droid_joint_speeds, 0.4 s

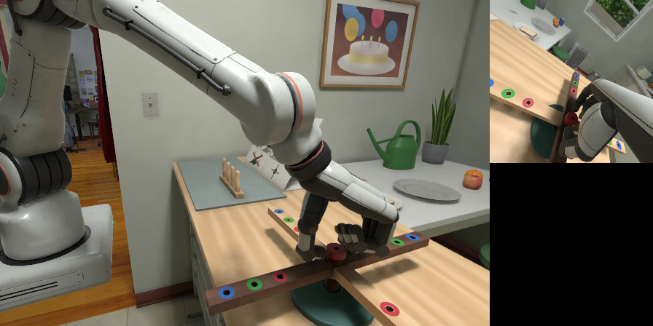R joints 47 19 101 27 38 -71, 558 -395 86, -1 -1 -100, 98 -21 0, 24, tips 24 35 155, 24 98 156, 9 62 105, -14 57 93, -30 56 84. Torso joints 471. Base. Camera 247 -666 367, 42 86 -28, 90 -43 1

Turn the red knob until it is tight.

[0.07, 0.12, -0.18, 0.02, 0.40, -0.59, 0.89, 0.003, 0.015, 0.000, 0.003, -0.012, 0.000, 0.000, 0.000, 0.000, 0.000, 0.000, 0.000, 0.000, 0.000, 0.000, 0.000, 0.000, 0.000, 0.000]
